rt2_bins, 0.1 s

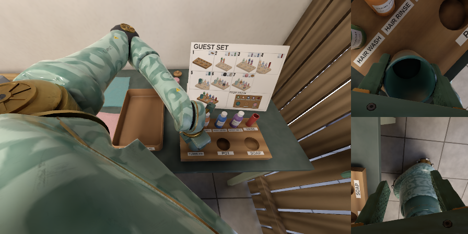R 448 -262 1009, -2 0 -100, -47 -88 1, 59. L 342 127 897, 29 -9 -95, -30 -95 0, 55. Base. Head 42 55. Camera 126 48 1348, 43 39 -82, 67 -74 0

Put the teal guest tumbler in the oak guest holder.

0 128 128 128 128 128 128 117 128 129 126 128 128 128 136 128 128 128 128 128
